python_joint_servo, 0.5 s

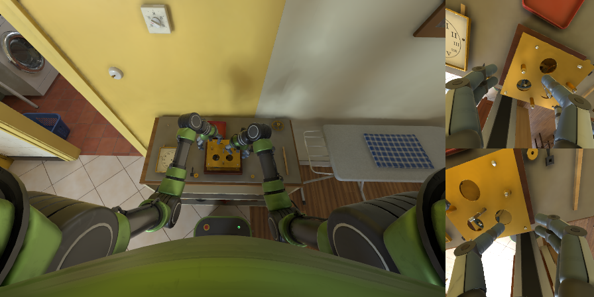R joints -12 1 104 36 -87 116, 472 -76 159, 0 -1 -100, -19 -98 1, 50, tips 0 -34 145, 12 33 147, -12 33 147. L joints -12 8 95 35 -84 120, 525 68 160, 0 1 -100, 27 -96 -1, 74, tips 0 46 146, 12 -45 147, -12 -44 147. Torso joints 817. Base. Head 0 63. Camera 97 0 953, 45 0 -89, 0 -100 0
right.servo_j([-0.202, 0.015, 1.808, 0.632, -1.526, 2.027])
right.gripper.move(0.050)
right.move_thumb(0.000, -0.034, 0.145)
right.move_index(0.012, 0.033, 0.147)
right.move_middle(-0.012, 0.033, 0.147)
left.servo_j([-0.202, 0.143, 1.658, 0.603, -1.461, 2.088])
left.gripper.move(0.074)
left.move_thumb(0.000, 0.046, 0.146)
left.move_index(0.012, -0.045, 0.147)
left.move_middle(-0.012, -0.044, 0.147)
torso.move(0.817)
base.move(0.000, 0.000, 0.000)
head.move(0.001, 1.099)

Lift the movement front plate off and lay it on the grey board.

right.servo_j([-0.204, 0.016, 1.799, 0.643, -1.538, 2.006])
right.move_index(0.012, 0.034, 0.147)
left.servo_j([-0.207, 0.212, 1.553, 0.651, -1.513, 1.948])
left.move_thumb(0.000, 0.047, 0.146)
left.move_middle(-0.012, -0.045, 0.147)
